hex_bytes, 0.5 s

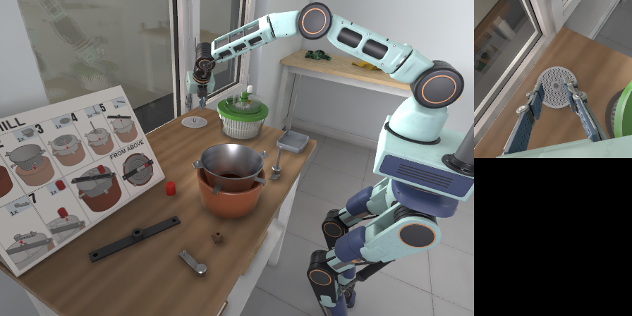R -137 461 1082, -19 84 51, 94 1 34, 40. Base. Camera 547, 4 55 84, 100 -8 0

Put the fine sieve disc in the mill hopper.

76F80FA1C800800800D24800800800
